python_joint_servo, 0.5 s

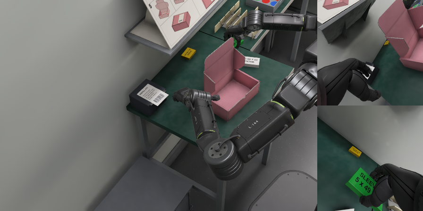R joints 42 29 -52 81 25 -62 42, 617 -172 885, 0 0 -100, 100 1 0, 46, tips 13 11 104, 17 69 105, 3 70 105, -10 70 102, -23 66 92. L joints 15 76 -35 121 45 -37 32, 473 289 972, 16 -6 -98, -92 34 -17, 44, tips 13 -11 105, 17 -68 105, 4 -68 105, -11 -68 102, -23 -69 92. Torso joints 811. Base. Camera -288 1056 2234, 50 -41 -76, -70 -71 -8
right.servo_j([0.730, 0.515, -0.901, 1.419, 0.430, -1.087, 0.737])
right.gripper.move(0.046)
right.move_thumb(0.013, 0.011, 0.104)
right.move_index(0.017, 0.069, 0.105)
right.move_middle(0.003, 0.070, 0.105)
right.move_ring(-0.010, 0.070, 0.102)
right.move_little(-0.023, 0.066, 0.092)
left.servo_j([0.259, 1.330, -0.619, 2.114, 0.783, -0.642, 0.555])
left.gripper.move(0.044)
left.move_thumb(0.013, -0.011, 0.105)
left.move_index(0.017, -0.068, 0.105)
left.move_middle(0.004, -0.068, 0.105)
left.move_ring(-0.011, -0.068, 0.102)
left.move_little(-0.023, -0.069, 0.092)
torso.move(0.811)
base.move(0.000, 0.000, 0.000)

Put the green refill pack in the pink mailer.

right.servo_j([0.734, 0.512, -0.900, 1.395, 0.441, -1.073, 0.725])
right.gripper.move(0.031)
right.move_thumb(0.012, 0.028, 0.102)
right.move_index(0.017, 0.060, 0.104)
right.move_middle(0.004, 0.065, 0.104)
right.move_ring(-0.011, 0.067, 0.102)
right.move_little(-0.023, 0.067, 0.092)
left.servo_j([0.276, 1.307, -0.624, 2.106, 0.786, -0.666, 0.540])
left.move_index(0.018, -0.067, 0.105)
left.move_ring(-0.011, -0.067, 0.102)
base.move(-0.046, 0.064, -0.088)
